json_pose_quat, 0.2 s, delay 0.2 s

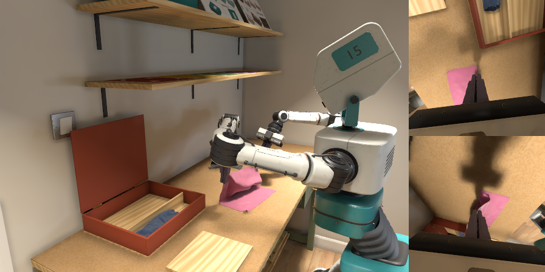R 474 -102 119, 14 57 -81, -98 -4 -19, 2. L 484 160 118, 17 -9 -98, 99 6 16, 2. Base. Camera -179 1092 596, 62 -75 -25, -77 -63 -1
{"right": {"position": [0.474, -0.102, 0.119], "rotation": [0.269, -0.705, 0.639, 0.147], "gripper": 0.002}, "left": {"position": [0.484, 0.160, 0.118], "rotation": [0.092, 0.687, 0.721, 0.024], "gripper": 0.002}, "base": [0.000, 0.000, 0.000]}

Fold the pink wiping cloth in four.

{"right": {"position": [0.452, -0.102, 0.102], "rotation": [0.280, -0.705, 0.638, 0.133], "gripper": 0.003}, "left": {"position": [0.461, 0.159, 0.101], "rotation": [0.103, 0.697, 0.709, 0.029], "gripper": 0.003}}
